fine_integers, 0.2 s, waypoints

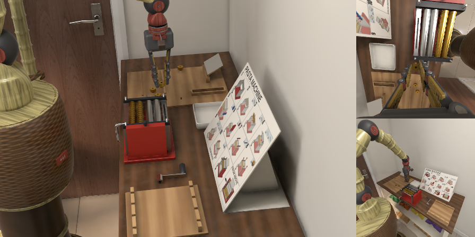R 433 315 187, -1 1 -100, -82 -58 1, 22. Base. Camera 1177 -1131 1026, -37 77 -52, 91 40 -5
43316,31497,18717,-27903,14424,196,2224,0,0,0

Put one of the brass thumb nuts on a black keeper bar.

43860,31128,18222,-28020,14248,123,1264,1,-7,-1
